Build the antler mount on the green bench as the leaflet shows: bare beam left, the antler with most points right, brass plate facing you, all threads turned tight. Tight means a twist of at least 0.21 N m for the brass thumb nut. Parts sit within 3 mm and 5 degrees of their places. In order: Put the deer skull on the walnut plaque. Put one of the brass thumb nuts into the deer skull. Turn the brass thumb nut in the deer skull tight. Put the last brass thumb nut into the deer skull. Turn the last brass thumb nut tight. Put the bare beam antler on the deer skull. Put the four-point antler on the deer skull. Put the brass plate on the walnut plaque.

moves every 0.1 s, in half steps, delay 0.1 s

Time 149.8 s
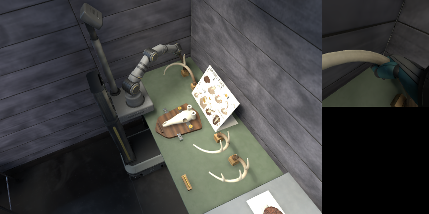C552 R502830647448583519565524572000t529561582i516534556m505532555e462756564

R502480498
R500480498
R500480498
R500480498
R502482498
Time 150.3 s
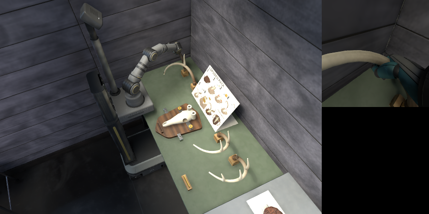C552 R502827647448584519565524572000t529561582i516534556m505533554e461754563

R500482498
R500482498
R500484498
R500488498
hold
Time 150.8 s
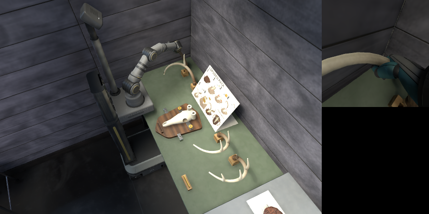C552 R502824647449584519565524572000t529561582i516534556m505533554e461753563

hold
hold
R514458481
R528418463500498500500
R541382443
R543370433498496500500
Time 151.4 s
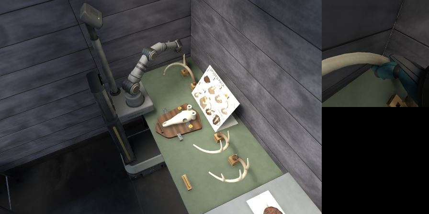C552 R503820645449584518565524572000t529561582i516534556m505533554e460751561

R543370423
R538374414498496500500
R533380403
R528388394502496500500
R521400382502498502500
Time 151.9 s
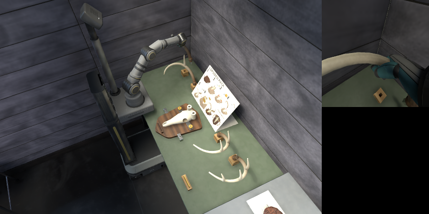C552 R511794629449584517563524574000t529561582i516534556m505533554e459741550

R515414370502498502500
R507432360502500502500
R500450353502500502500
R493470347504502503500
R488488344503502505500
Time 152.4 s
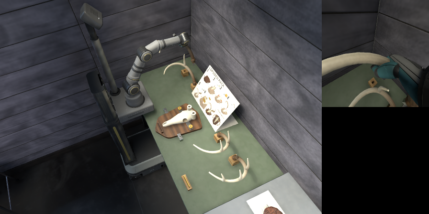C552 R514780607448583519563523574000t529561582i516534556m505533554e454734540

R483504345
R481518347501502504500
R478532350499502504500
R476542350499504506500
R476552354
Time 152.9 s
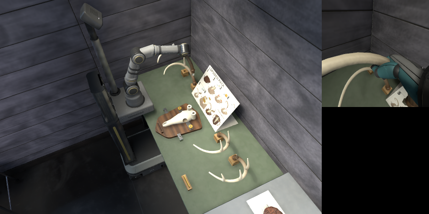C552 R511780578447582522564522573000t529561582i516534556m505533554e445727529

R475558356497502505500
R476566362495500505500
R477572366493500505500
R478580371491500504500
R480586381489498504500
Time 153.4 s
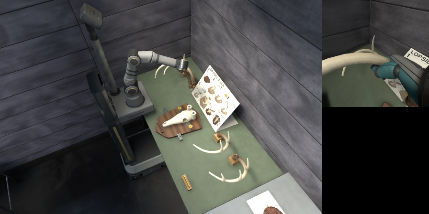C552 R506792551444580522564525572000t529561582i516534556m505533554e442726523

R484590411491500504500e531510498
R490584443
R494562472
hold
R501514496496500499500
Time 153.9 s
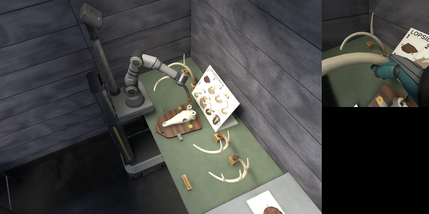C552 R503808535442580518564530571000t529561582i516534556m505533554e448728522

hold
hold
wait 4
R500498502
hold
hold
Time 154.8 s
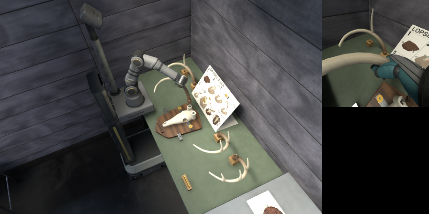C552 R503810534443580517564531571000t529561582i516534556m505533554e448728523

R502498500
hold
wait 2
R500504500500502500500
R500508500
R502514498
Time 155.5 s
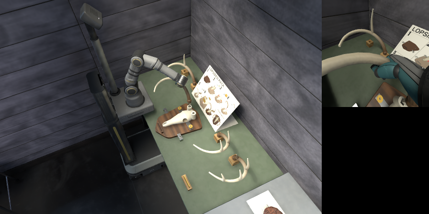C552 R503810535443580518564531570000t529561582i516534556m505533554e448728523

R502514498
R502516498
R500514500
R500514500
R500512500
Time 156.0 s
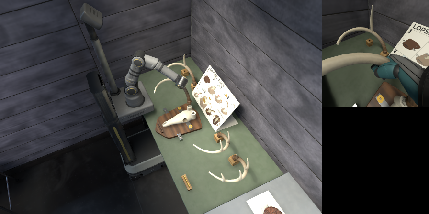C552 R503813535443580518564531570000t529561582i516534556m505533554e450729523

R502512498
R502514498
R502514498
R500514500
hold
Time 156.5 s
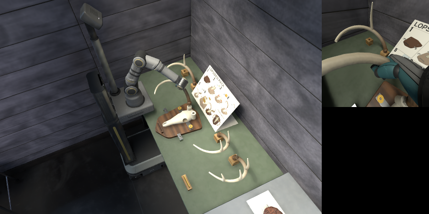C552 R503816534443580518564531570000t529561582i516534556m505533554e451729523

hold
hold
hold
R502510498
R502518498
R502520498500502500500
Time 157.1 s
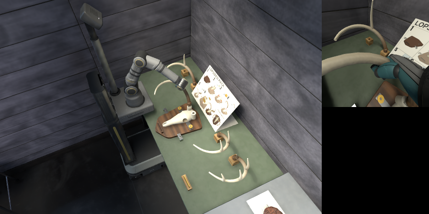C552 R503817534443580518565530570000t529561582i516534556m505533554e452730523

hold
hold
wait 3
R500502500
R500508500
R500512500
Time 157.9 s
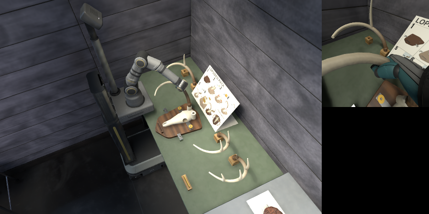C552 R503820534443580519565530570000t529561582i516534556m505533554e453730523

R500514498
R500514498
R500514498
hold
hold
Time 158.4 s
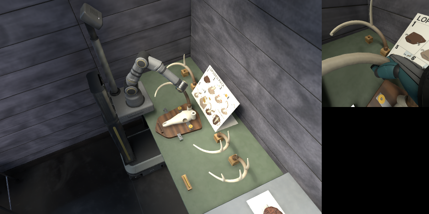C552 R503822534443580519565530570000t529561582i516534556m505533554e455731523

R502498498
hold
hold
hold
hold
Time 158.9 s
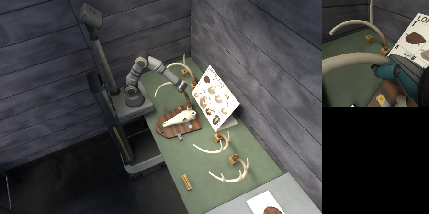C552 R503822534443580518565530570000t529561582i516534556m506533554e455731523

hold
Rt499505494i501501498m499500499
Rt500500499i500501500m500500499
R500500500t500498500m500501500
Rt500498501i500502500
Rt500499500m500502500
Rt500499500i500503500m500502500
Rt498480513i501504524m499504524
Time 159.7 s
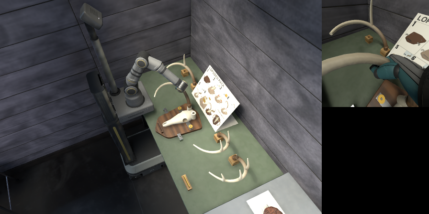C552 R503822534443580518565530570000t530558584i516534558m505533556e455731523

Rt492465519i503527544m499529544
Rt490456519i505547543m500552544
Rt488461511i504538525m501539526
Rt491474503i499522505m501520506
Rt493485500m501503501
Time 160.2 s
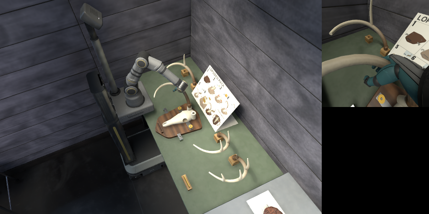C552 R503822534443580518565530570042t521517604i521572606m505573604e455731523

R505494497t495492500m500502501
R526464491t497496500i500501500
R550432484t498498500i500501500m500502500
R568408479496500499500m500501500
R572404478490502498500i500501500
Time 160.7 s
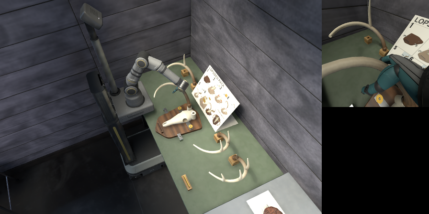C552 R506818533443580518565530570062t513502605i520576605m505577605e455731523

R565420481478506495500
R560440486467510493500
R557462490459514491500
R559476490455516493500
R562490488453516492500
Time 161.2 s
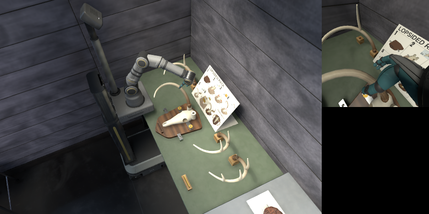C552 R518804530446584509569538562063t513502605i520577605m505577605e455731524

R566498487453516492500
R566508485452516494500
R569514482452518494500
R568522478452518496500
R565526473452518496500
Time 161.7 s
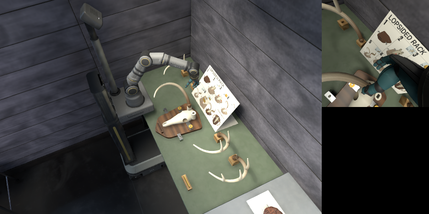C552 R531804526449585488576551540063t513502605i520577605m505577605e460735529

R560532470453520498500
R552534468455518499500
R536528475467514499500
hold
R508506493
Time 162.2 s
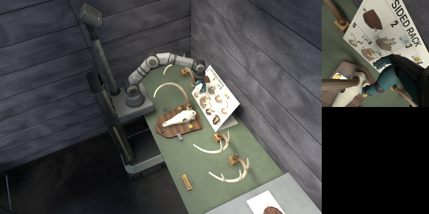C552 R542809520447579470580559513063t513502605i520577605m505577605e470744535

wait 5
R500500498
hold
hold
B500498500
B501493500
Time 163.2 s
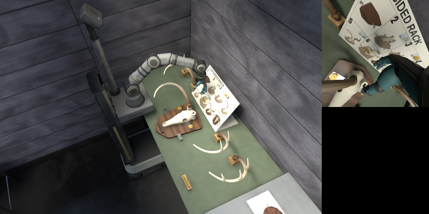C552 R543810519447578468580559510063t513502605i520577605m505577605e470745536

B502484500
B504475501
B505467501
B506459501
B507452500
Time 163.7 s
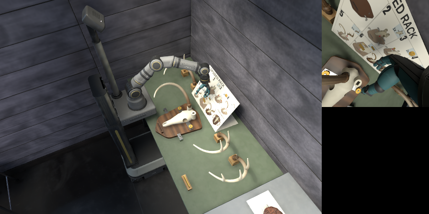C552 R548810510447578468580559510063t513502605i520577605m505577605e475745528

B508445501
B509440501
R500500498 B510434501
B510430501
B510427501
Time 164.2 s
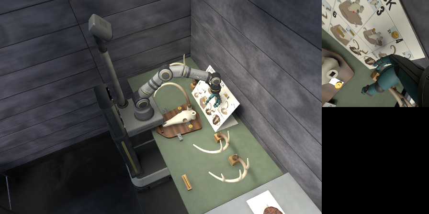C552 R566810482447578467580559511063t513502605i520577605m505577605e493745498

B511426502
B511425502
B511424501
B511425501
B511428501
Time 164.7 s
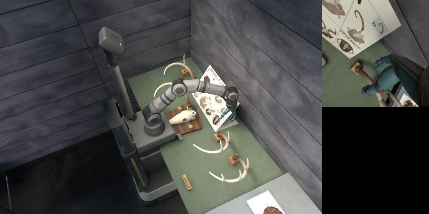C552 R583810453447578467580559511063t513502605i520577605m505577605e509745472

B510431501
B509435501
B509440501
B508447501
B507453501
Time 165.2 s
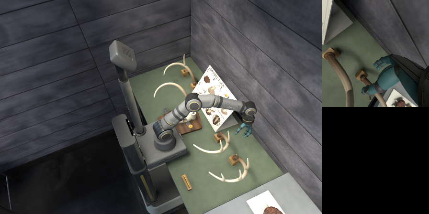C552 R601810425447578467580559511063t513502605i520577605m505577605e527745443

B506461501
B505468501
B503477500
B502485500
hold
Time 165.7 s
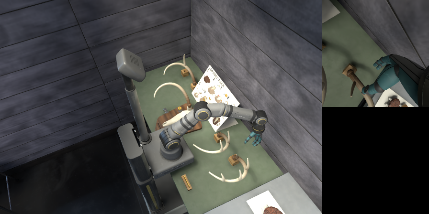C552 R610810410447578467580559512063t513502605i520577605m505577605e538745426

hold
hold
hold
hold
R506508473492506500500
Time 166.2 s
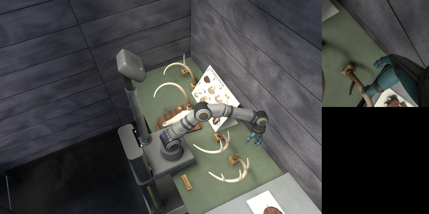C552 R611810410447578467580559512063t513502605i520577605m505577605e538745426

R511516449481514502500
R517528436470520506500
R516536440463524508500
R508540448459526509500
R498542454457526511500
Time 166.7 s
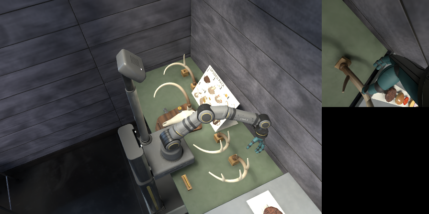C552 R612814401441571462579562495063t513502605i520577605m505577605e542750426

R487542456457526511500
R477544456459528511500
R461546456465526510500
R452546458469524509500
R458536468
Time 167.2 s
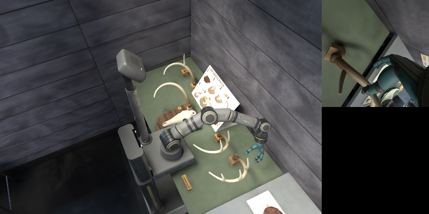C552 R607823392428554457569561462063t513502605i520577605m505577605e548761431

hold
R490508491496504501500
hold
hold
hold
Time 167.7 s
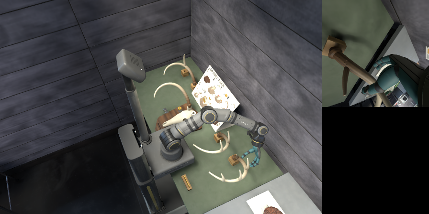C552 R604826390426551457567560456063t513502605i520577605m505577605e548762432

R469520483
R440540466
R423550458
R427548461500498500500
R442538468
R457528474
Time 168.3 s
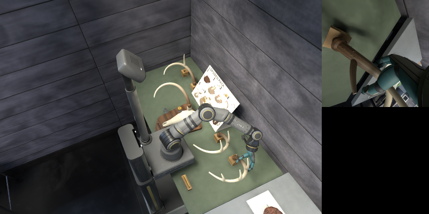C552 R595832384426551457567560456063t513502605i520577605m505577605e544757434

R473518482
R486508491
hold
R498500500
hold
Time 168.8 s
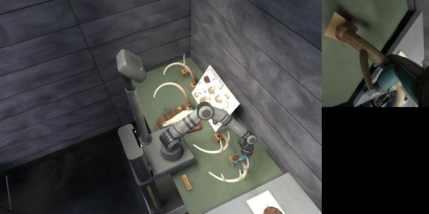C552 R589836381426551456567560457063t513502605i520577605m505577605e543755435

hold
Ri498487500m498487500
Ri499484501m498487502
Ri499479498m499481496
Ri500480496m500481494
Ri499480495m501481493
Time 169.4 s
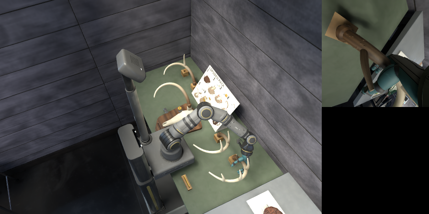C552 R589836381426551456567560457046t513502605i519559605m503561604e543755435

Ri499481492m501483491
Ri498483491m500484490
Ri498484489m500485488
Ri498489490m500487487
Ri499493492m500489486
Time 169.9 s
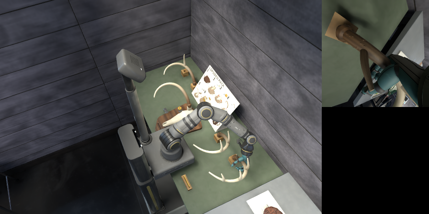C552 R589836381426551456567560457019t513501605i516531593m504535589e543755435

Ri500496493m501490485
Ri500498494m500494487
Ri500498494m500497490
Ri500499494m500500492
Ri500499494m500502494
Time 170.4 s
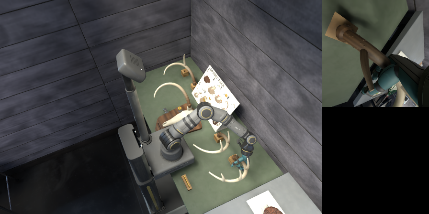C552 R589836381426551456567560457011t513501605i516525582m504524570e543755435

Ri500500494m500502494
Ri500500494m500503495
Ri500500494m500503495
Ri500501494m500503495
Ri500501495m500504496
Ri500502495m500504496
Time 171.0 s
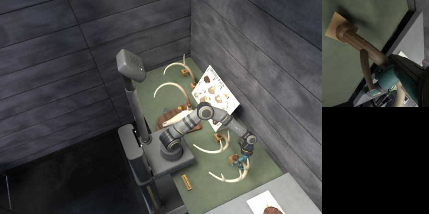C552 R589836381426551456567560457012t513501605i516525571m505528560e543755435

Ri500502495m500504496
Ri500502495m500504496
Ri500502495m500504496
Ri500502495m500504495
Rt507502500i501503495
Rt514515500i501503496
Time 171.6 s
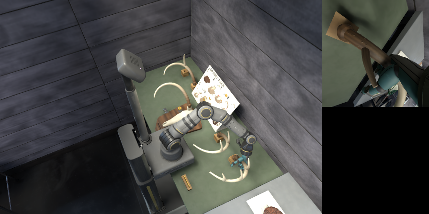C552 R588836381426551456567560457016t513501605i516529561m504532556e542755435

Rt514527500i501503496m501504496
Rt510533497i501504496
Rt504536491m501505497
Rt501536483i500504496m500505497
Rt500532480m499505498
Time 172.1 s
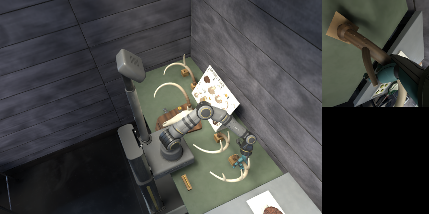C552 R588836381426552456568560457000t528534603i517532557m505532555e542755435

Rt500524480i499503495
Rt499518481i499503494m498505497
Rt499516483i498502493
Rt498513485i499502492m499504496
hold
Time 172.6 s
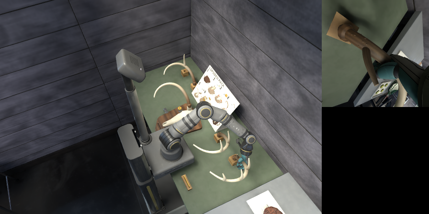C552 R588836381426552456568560457000t528559585i516534556m503533555e542755435

hold
R504500499
R502498500
R500494502
R500488502
R500484500
R500482498
